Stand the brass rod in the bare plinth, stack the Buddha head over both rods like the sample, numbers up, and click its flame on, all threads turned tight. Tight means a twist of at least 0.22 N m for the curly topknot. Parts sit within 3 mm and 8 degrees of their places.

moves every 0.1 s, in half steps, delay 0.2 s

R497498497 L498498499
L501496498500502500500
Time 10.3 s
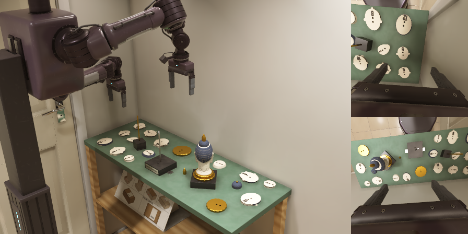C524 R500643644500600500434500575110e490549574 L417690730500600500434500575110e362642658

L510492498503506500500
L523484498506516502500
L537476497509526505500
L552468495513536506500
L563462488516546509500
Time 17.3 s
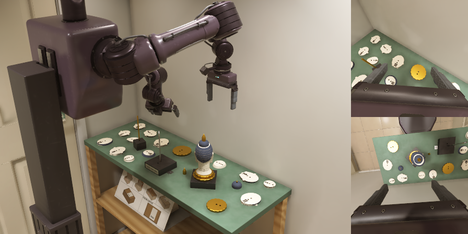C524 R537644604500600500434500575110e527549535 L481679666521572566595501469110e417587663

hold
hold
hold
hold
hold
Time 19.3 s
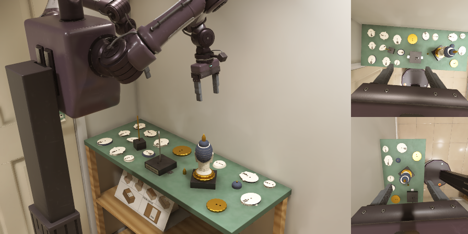C524 R523629589509599493439500421088e518528525 L458623645521596517563500423079e380539665

R477474475500408494496 L498492496499500502497
R474474475500408494500e505502443 L498498499
R474474475500410494500e507510440
R477476477501422496500e500506445
R480480483503436497497e502512452
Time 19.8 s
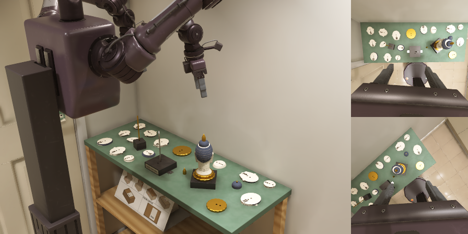C524 R517622583517598504523500403080e517525512 L456618643518598512560499420076e378535663

R485486487501452498500
R489492491500468500500
R493496496500484500500
hold
hold
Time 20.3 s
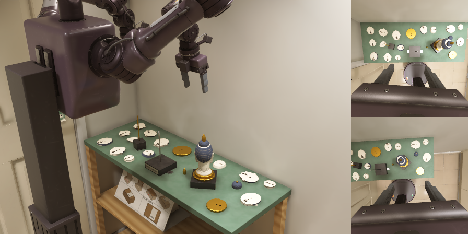C524 R512618579515598514571500430077e517527499 L456617642517598512560499420076e378535663

hold
hold
hold
R498498496
R497498495
hold
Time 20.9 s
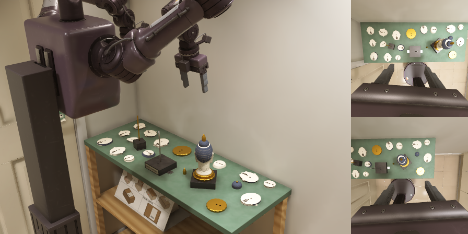C524 R512618579514598515572500431077e517528499 L456618643517598512560499420076e378535663

hold
hold
R498500499 L498502499
R498510499e502512504 L498510499e506510500
R497524497e500526503 L497522497e506524500
R497534497e500538503 L497534497e506536500
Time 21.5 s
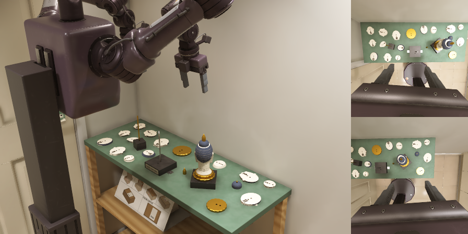C524 R512618578514598515572500431077e517528498 L456618643517598512560499420076e378535663

R498542499e502542504 L498544499e507542501
R498550499e505544507 L498550499e509544502
R498546499e503542505 L498546499e506542502
R498538499e500540503 L497540497e504540501
R497536497e500540503 L497538497e504540501
